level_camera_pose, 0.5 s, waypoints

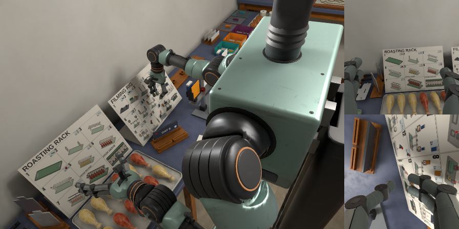R -159 801 979, -12 99 -4, -75 -6 66, 20, tips 0 -19 146, 12 19 147, -12 18 147. L -285 618 412, -80 18 57, 59 11 80, 126, tips 0 75 145, 12 -74 147, -12 -74 147. Base. Camera 1000, -8 69 72, 99 11 0
R460700495488599496425494566020t500500500i500500500m500500500 L429654353420518557559511580126t500500500i500500500m500500500 B500500500

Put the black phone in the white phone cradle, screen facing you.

R463724463500600500447500585021
